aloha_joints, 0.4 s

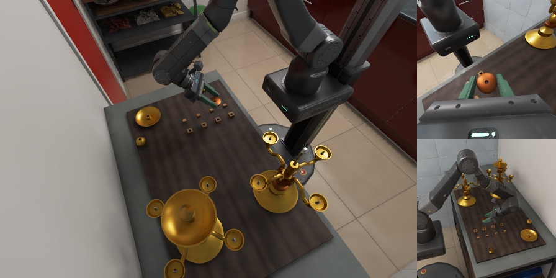R joints 6 52 75 19 98 21, 465 -29 997, -63 39 -67, 53 85 0, 47. Torso joints 536. Base. Camera 686 476 1581, -18 -51 -84, -92 40 -4
[0.099, 0.906, 1.308, 0.338, 1.703, 0.367, 0.43, 0.536, 0.000, 0.000, 0.000]

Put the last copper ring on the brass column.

[-0.021, 0.733, 1.398, 0.551, 1.665, 0.632, 0.34, 0.537, 0.000, 0.000, 0.000]
